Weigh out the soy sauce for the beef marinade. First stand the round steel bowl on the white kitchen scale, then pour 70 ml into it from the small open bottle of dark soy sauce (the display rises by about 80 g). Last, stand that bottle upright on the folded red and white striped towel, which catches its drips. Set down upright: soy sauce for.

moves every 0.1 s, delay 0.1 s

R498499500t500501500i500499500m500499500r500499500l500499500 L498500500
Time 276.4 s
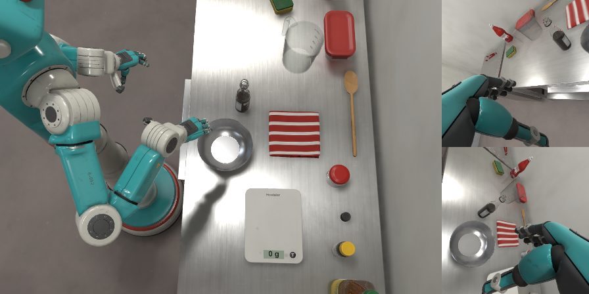C573 R482736333500600500575500567063t510492581i514569582m503570583r492570580l481569568e438704278 L445739376500600500425500433064t510508581i514431582m503430583r492430580l481431568e392731388

R499498499501499499500t500505501i500497501
R499496498504497497500t500517503i500491502m500494500r500497500l500498501e491502500
R500494496506494495500t500508502i500495501m500498500r500497500e484504500
R500492495508492494500t501519501i500490502m500495501r500495500l500497502e480505500 L498499500
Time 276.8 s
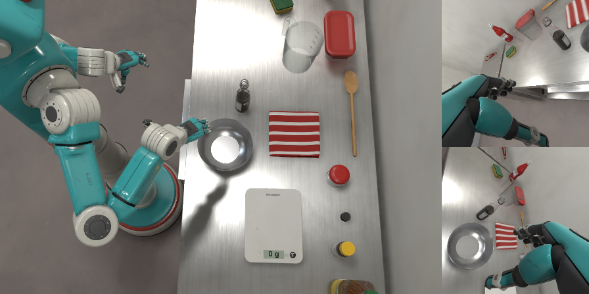C573 R482735333502600504572496569054t510501583i514564584m503567583r492568580l481567568e436705277 L445739376500600500425500433064t510508581i514431582m503430583r492430580l481431568e392731388

R501491494510491492500t500497499i500502499m500499500r500496500l500497502e479504501
R501490493511491491500t501513499i500494501m500494500r500495500l500496502e480504502
R501489492511491491500t499492498i500502498m500496499r500496500e483504503
R502489492511491492500t500495499i500500499m500496500r500496500l500496502e486507505
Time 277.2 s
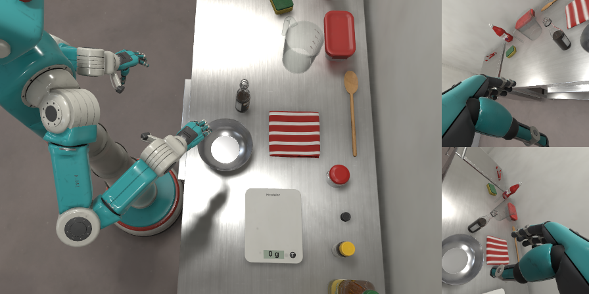C573 R483731330512598518562478576041t510510584i514560584m503563583r492563580l481564570e428706278 L445739376500600500425500433064t510508581i514431582m503430583r492430580l481431568e392731388

R502490493511490492500t499494499m500496500r500496500e490511508
R502490494511490491500t500499499i500498499m500495500r500496500l500496501e492514510
R501491495509492492500i500496500l501497501e496512509
R500493496507494494500t500501500i500496500r500498500
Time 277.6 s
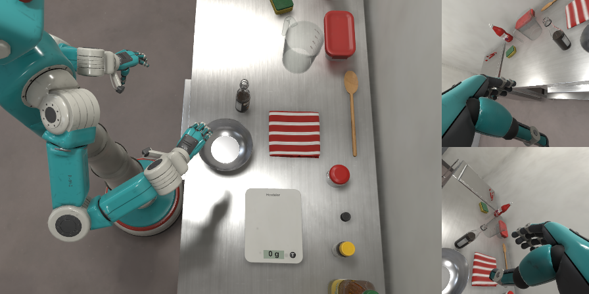C573 R485727328520591535548459578043t510505582i514559583m503557583r492558580l481559572e423710281 L445739376500600500425500433064t510508581i514431582m503430583r492430580l481431568e392731388

R499495497505496496500t501511499i500494500m500496500
Rt500501500i500499500m500499500l500501500
Rm500501500
Rm500502500
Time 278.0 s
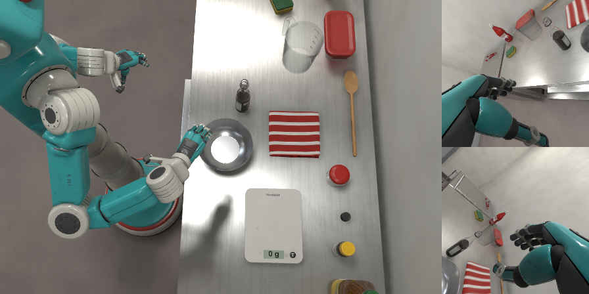C573 R485726327523588542542453577035t510510582i514555583m503554583r492557580l482559572e422713283 L445739376500600500425500433064t510508581i514431582m503430583r492430580l481431568e392731388

hold
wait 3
R497499500
hold
hold
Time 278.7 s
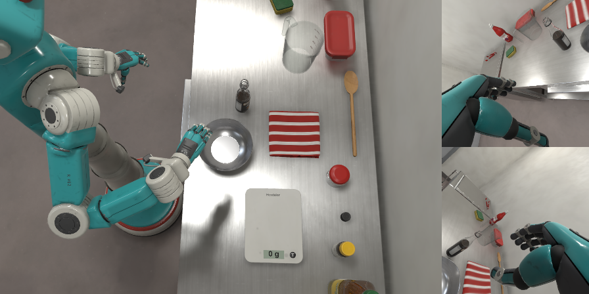C573 R485726327522588541542453578040t510506582i514556583m503556583r492556580l482559572e422713283 L445739376500600500425500433064t510508581i514431582m503430583r492430580l481431568e392731388

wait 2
R498502500 L498502500
R498506500e501509502 L498507500e500507500
R498511501e501516502 L498512500e501513500
R498516501e501521502 L499516501e502518499
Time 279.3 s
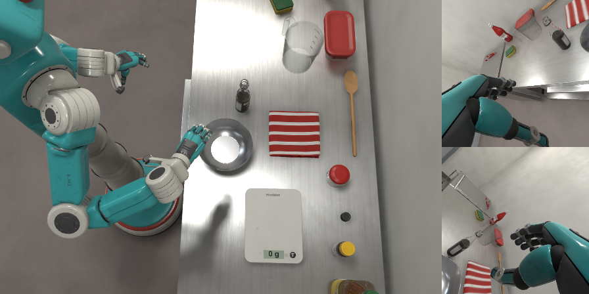C573 R485727327522588541542453577040t510506582i514556583m503556583r492556580l482559572e422714283 L445740376500600500425500433064t510508581i514431582m503430583r492430580l481431568e392732388

R498520500e501523502 L499519500e501520499
R499524500e500525503 L499524500e499522500
R499526500e500525504 L498526500e498522500
R498525500e500524503 L498525500e498522500
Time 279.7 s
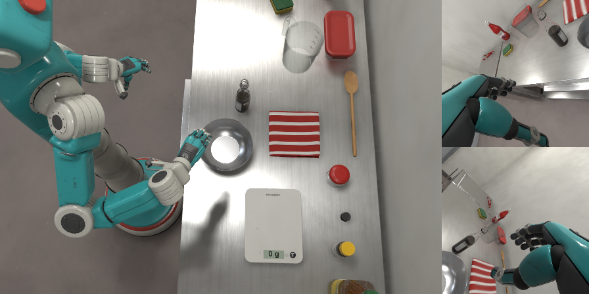C573 R485735327522588541542453578040t510506582i514556583m503556583r492556580l482559572e422723285 L445749376500600500425500433064t510508581i514431582m503430583r492430580l481431568e392740388

R498522500e500523502 L498523500e500522500
R498521500e501522501 L498521500e501522500
R498521500e501522501 L499521501e501522500
R498521500e501523501 L499522501e500522500
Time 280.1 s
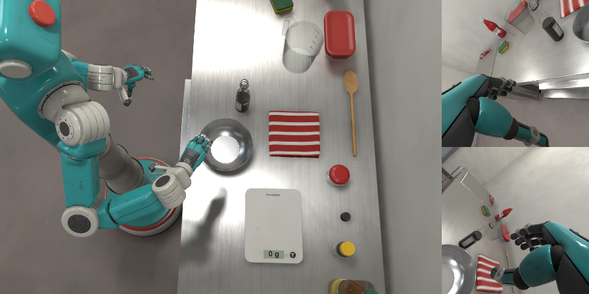C573 R485746327522588541542453578040t510506582i514556583m503556583r492556580l482559572e421733286 L445759376500600500425500433064t510508581i514431582m503430583r492430580l481431568e391749388

R498520501e501523501 L498521500e501522500
R498521501e501523501 L498521500e501522499
R498522500e501523501 L499522500e501522499
R499521500e501523501 L499521500e501522500
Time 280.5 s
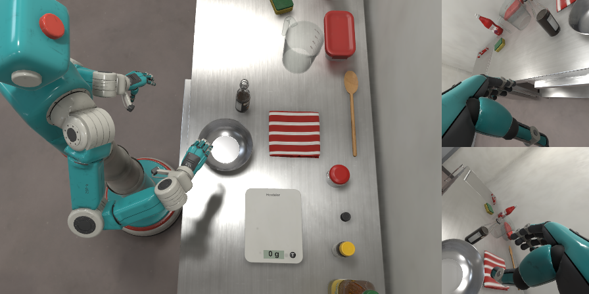C573 R485755327522588541542453578040t510506582i514556583m503556583r492556580l482559572e421743286 L445768376500600500425500433064t510508581i514431582m503430583r492430580l481431568e391759389

R499521500e501522501 L498521500e501522500
R498520500e501522501 L498520500e501522500
R498521500e501522501 L498521500e501522500
R498521500e501522501 L499522500e501522500
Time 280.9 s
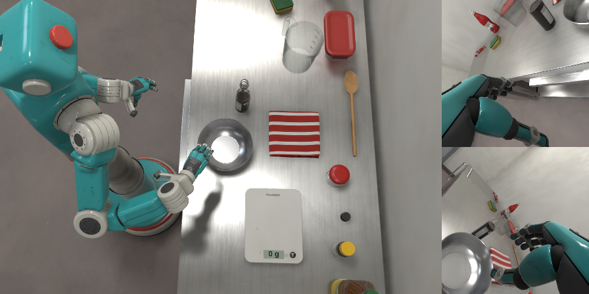C573 R485764327522588541542453578040t510506582i514556583m503556583r492556580l482559572e421752287 L445777376500600500425500433064t510508581i514431582m503430583r492430580l481431568e391768389

R498521500e501522501 L499522500e500522500
R498521500e501522501 L498521500e501522500
R499522500e501523501 L498521500e501522500
R499522500e501523502 L499522500e501522500
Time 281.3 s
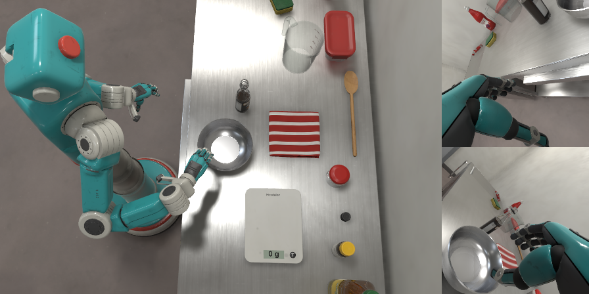C573 R485773327522588541542453578040t510506582i514556583m503556583r492556580l482559572e421761287 L445786376500600500425500433064t510508581i514431582m503430583r492430580l481431568e392777389

R499520500e501522501 L499521500e501522499
R498520500e501522501 L498520500e501522499
R498521500e501523501 L498521500e501522500
R498520500e501523501 L499520500e502522500
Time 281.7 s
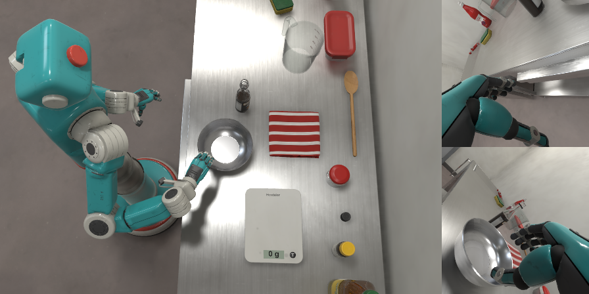C573 R485782327522588541542453578040t510506582i514556583m503556583r492556580l482559572e421771288 L445795376500600500425500433064t510508581i514431582m503430583r492430580l481431568e392786389

R499516500e502521500 L499517500e504522499
R499511500e502517500 L499512500e504518499
R498506500e502511500 L498507500e502510499
hold
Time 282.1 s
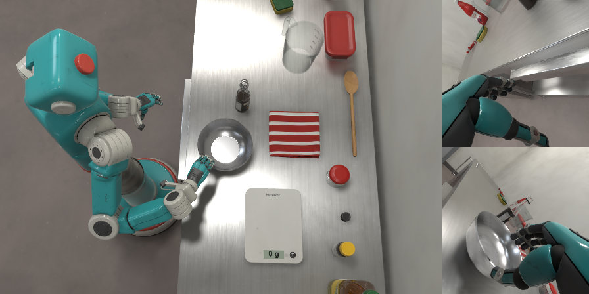C573 R485789327522588541542453578040t510506582i514556583m503556583r492556580l482559572e422779288 L445803376500600500425500433064t510508581i514431582m503430583r492430580l481431568e393795388

hold
hold
R499501500
hold
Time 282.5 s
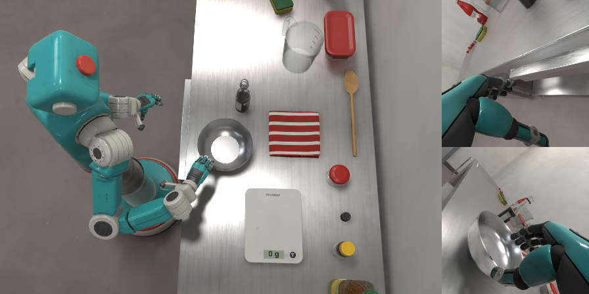C573 R485790327522588541542453578040t510506582i514556583m503556583r492556580l482559572e421780288 L445803376500600500425500433064t510508581i514431582m503430583r492430580l481431568e393796388

Rt500501500i500498500m500498500r500498500l500498500
R501506503t500506500m500499500l500497500
R504516507t500501500i500499500m500499500r500499500l500497500
R507524511t500503500i500498500m500499500r500497500l500497500
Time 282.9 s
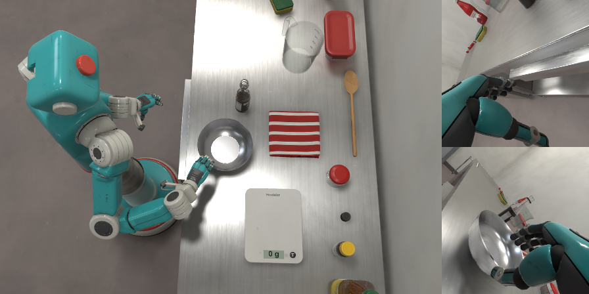C573 R485791327523588541542453578037t510508582i514555583m503555583r492555580l482557572e422781288 L445803376500600500425500433064t510508581i514431582m503430583r492430580l481431568e393796388

R508529514499499500500i500499500r500499500
R507529514t500503500i500498500r500497500l500497500
R505526513t500501500m500499500r500499500l500499500
R502517508t500504500i500497500m500498500r500498500l500499500
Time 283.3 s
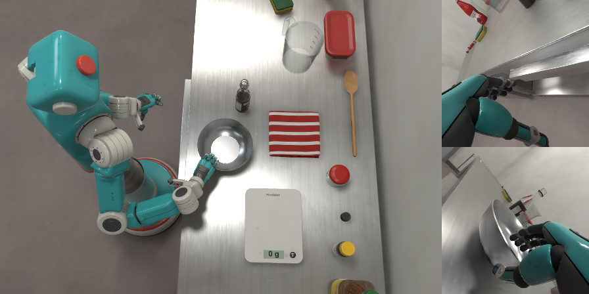C573 R489802332522588541542453578033t510510582i514553583m503554583r492553580l482554572e425785292 L445803376500600500425500433064t510508581i514431582m503430583r492430580l481431568e393796388

R500507503t500499500i500499500m500499500
Rt500504500i500497500m500499500l500499500
Rt500502500i500497500m500498500r500498500l500498500
Rt500504500i500495500m500495500r500495500l500496500
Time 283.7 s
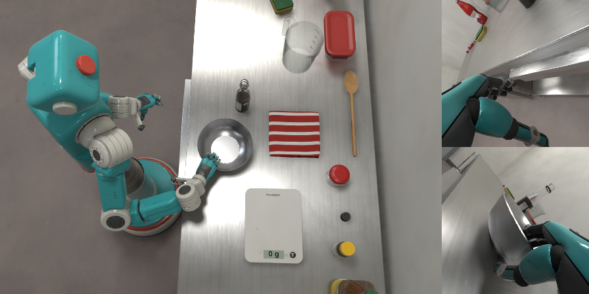C573 R490807334522589541542454578029t510513582i514551583m503553583r492552580l482553572e426786294 L445803376500600500425500433064t510508581i514431582m503430583r492430580l481431568e393796388

Rt500504500i500494500m500495500r500495500l500495500
Rt500504500i500494500m500495500r500495500
Rt500504500i500494500m500495500r500495500l500495500
Rt500504500i500494500m500495500r500495500l500495500
